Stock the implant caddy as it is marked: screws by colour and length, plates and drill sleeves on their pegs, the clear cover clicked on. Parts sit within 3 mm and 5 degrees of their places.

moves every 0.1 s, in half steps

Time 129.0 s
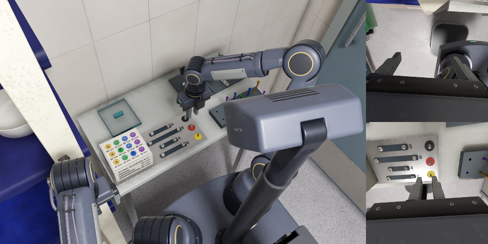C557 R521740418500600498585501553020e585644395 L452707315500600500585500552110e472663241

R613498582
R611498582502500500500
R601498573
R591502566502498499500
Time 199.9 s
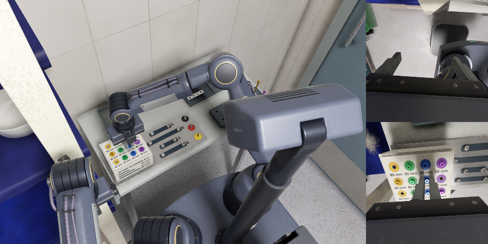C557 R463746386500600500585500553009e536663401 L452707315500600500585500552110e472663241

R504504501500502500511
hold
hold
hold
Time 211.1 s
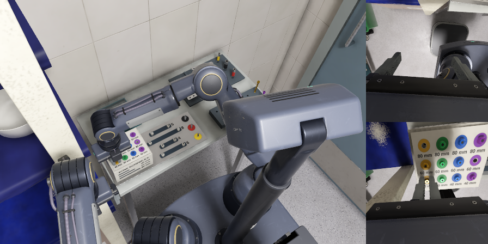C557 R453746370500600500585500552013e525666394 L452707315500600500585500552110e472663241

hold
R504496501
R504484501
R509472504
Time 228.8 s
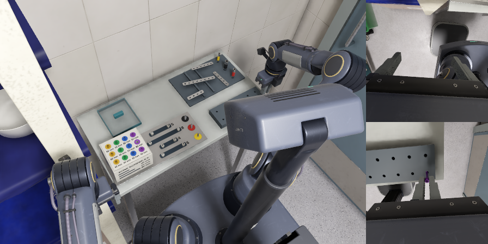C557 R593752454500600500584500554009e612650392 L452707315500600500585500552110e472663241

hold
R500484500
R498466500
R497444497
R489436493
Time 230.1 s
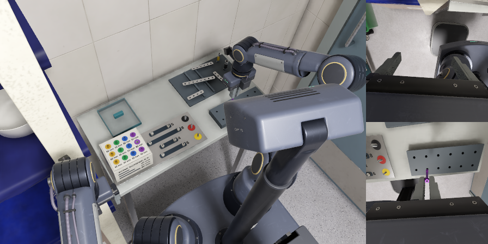C557 R554735434501600500584499554009e604643383 L452707315500600500585500552110e472663241

R377488434e479514548
R377488434500502502500
R376486436
R375486433
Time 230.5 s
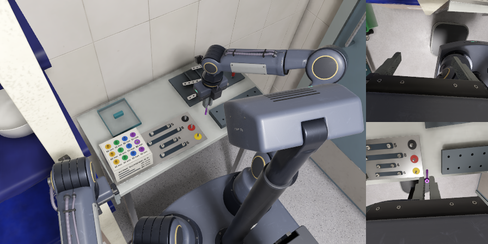C557 R528732420500600500585500553009e596646394 L452707315500600500585500552110e472663241

R376486436
R377486434
R378486434e399526540
R378486434e391528530
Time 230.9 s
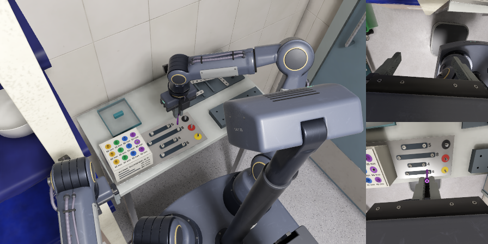C557 R501729406501600500585499553009e577650405 L452707315500600500585500552110e472663241

R380488437e387526515
R382488435500502502500e383524499
R399492443e398524489
R417496454e415522485
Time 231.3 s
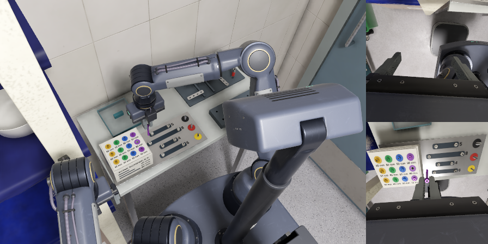C557 R477727394501600500585500552009e553656405 L452707315500600500585500552110e472663241

R448506470
R473512485
R493510496
hold
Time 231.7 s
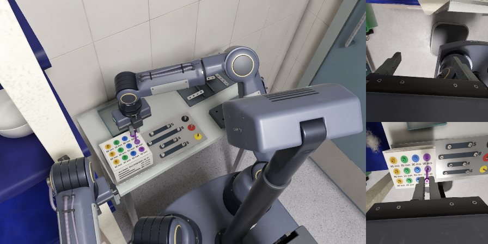C557 R469729390500600500585500552009e545658404 L452707315500600500585500552110e472663241

hold
hold
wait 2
R506498500
hold
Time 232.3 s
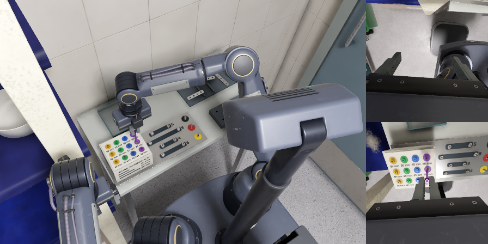C557 R469729390500600500585500552009e545658404 L452707315500600500585500552110e472663241

hold
hold
R504500501
R504504501
R504512501
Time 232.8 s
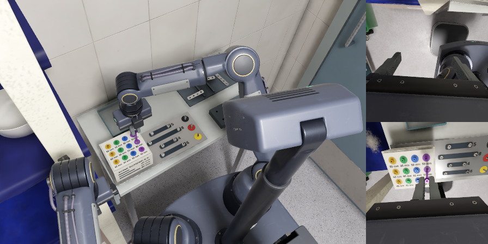C557 R469729390500600500585500552009e546658404 L452707315500600500585500552110e472663241

R504520501
R502530500
R502540499
R502550499
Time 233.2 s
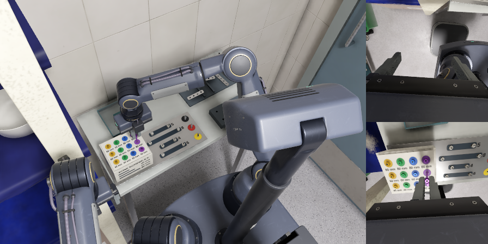C557 R469737390500600500585500552009e544660405 L452707315500600500585500552110e472663241

R504552499
R502542499
R502530499e491516510
R502518500
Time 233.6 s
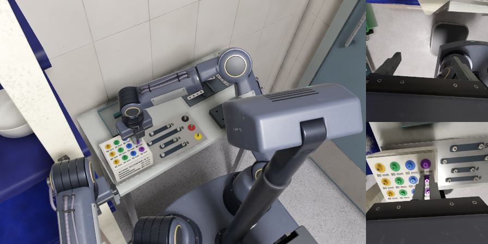C557 R469746390500600500585500552009e542663407 L452707315500600500585500552110e472663241

R502510500500500500500
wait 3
R502502499500500500511
hold
hold
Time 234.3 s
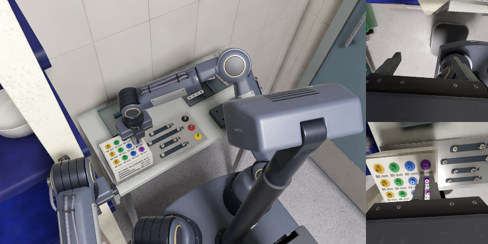C557 R469746390500600500585500552009e542664407 L452707315500600500585500552110e472663241

hold
hold
R504498501
R504490501
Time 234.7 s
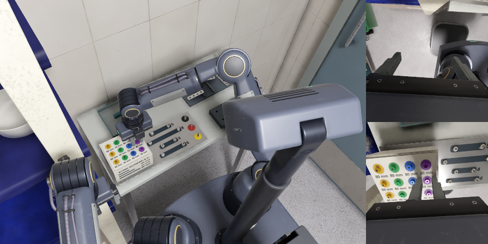C557 R469747390500600500585500552020e542664407 L452707315500600500585500552110e472663241

R506476501
R514470512500494500500
R527476532500484500500
R544492554500470498503
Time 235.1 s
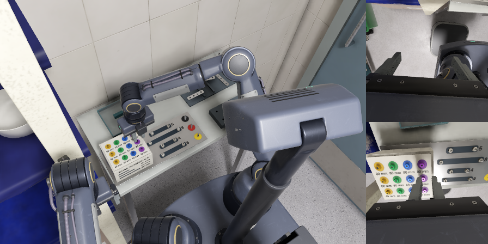C557 R472742393500600500582500557020e546662408 L452707315500600500585500552110e472663241

R558506572501454496500
R568516581501446494500e556512539
R569518586501444494500e561516538
R572520588501442494503e562516534
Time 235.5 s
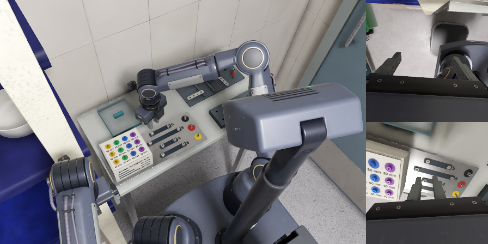C557 R485745410503600501557497582023e558664415 L452707315500600500585500552110e472663241

R571520586501442494500e559516529
R569520586501442494500e555518526
R571520588500440492500e554520524
R571520588500442492500e552520522
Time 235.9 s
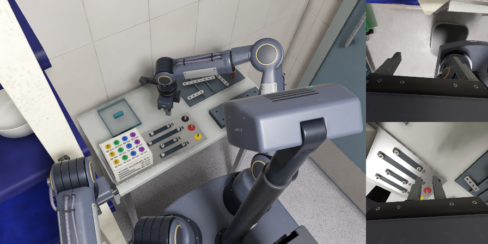C557 R499749428507600503518495598023e570667421 L452707315500600500585500552110e472663241

R571520588498442493500e550522521
R569520586498442493500e547522518
R569520586498442491500e543524517
R565520578498446491500e537524516
